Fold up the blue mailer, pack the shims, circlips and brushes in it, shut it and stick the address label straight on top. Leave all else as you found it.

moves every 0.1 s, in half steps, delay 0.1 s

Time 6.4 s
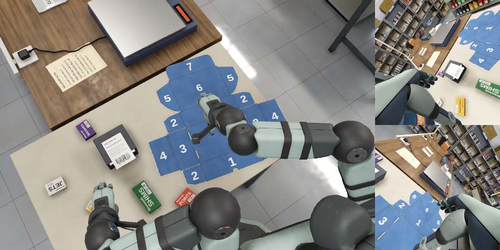C568 R514723348500600500467501594080t513490603i518589604m503590605r489590602e587665309 L451725286499600500533500406081t513510603i518411604m503411605r489410602e513654271

hold
hold
hold
R510518504502488501500t500501500i500499500m500499500r500499500 L509510515503506499500t500499500i500501500m500501500r500502500e493498496
R514538509502476504500t500504501i500496501m500495500r500495500 L515524536506514499500t500496501i500504501m500505500r500505500e488498493
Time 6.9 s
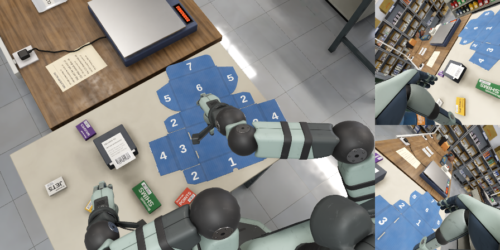C568 R515724348500600500464500593080t513490603i518588604m503589605r489590602e588665311 L452727287500600501531501405081t513510603i518412604m503411605r489410602e513654270

R518548513502470504500t500504501i500495501 L523538557508522498500t500492501i500507501m500508500r500508500
R521554516504468505500t500506501i500495501m500495500r500495500 L528548575509528496500t500490501i500510501m500510500r500509500
R519556515503466507500t500506501m500499500r500496500 L529554582510532495500t500489500i500511500m500511500r500510500e453514511
R518554513501466506500t500518502i500491502m500496501 L530554583512534496500t500489500i500510500m500511500r500511500e449516510
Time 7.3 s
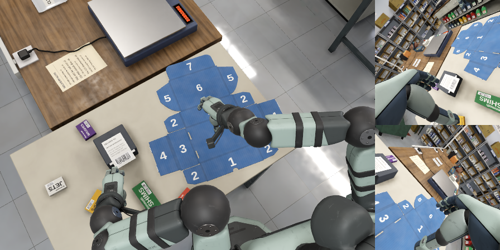C568 R518736351496600502443496582074t513497605i518583606m503584605r490583602e599668322 L457737303504600507512506401064t513499605i518423606m503422605r490421602e506656272

R519554512504466505500t500501500i500499500m500499500r500499500 L531554581515534495500t500489500i500510500m500511500r500511500e446526525
R520554513504466505500t500509501i500495501m500496500 L531554581513532494500t500489500i500510500m500511500r500511500e441530522
R521554516502466504500t500492499i500504499m500500499 L530554583512532496500t500489500i500511500m500511500r500511500e440536524
R521554516503466507500t500494499i500503499 L530554583514532497500t500490500i500511500m500511500r500511500e441548534
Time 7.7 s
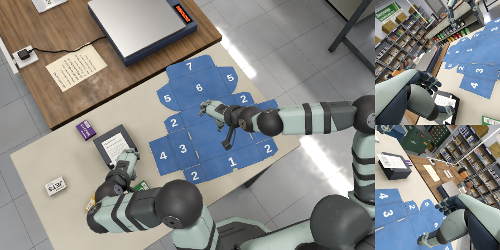C568 R521748355493600503423492564063t513504606i518578607m503581605r490582602e609676332 L463749322510598514486515402037t513486605i518436606m503436605r490436602e493663277

R521554516503466507500m500501500 L530556583514532497500t500490500i500511500m500511500r500511500e439554530
R519556515502466504500t500497499 L531556586512534496500t500494500i500506500m500505500r500505500e440562531
R518554513504466505500 L529554585512532496500t500496500i500504500m500504500r500504500
R519554515504466505500 L529554582513532494500t500497499i500503499
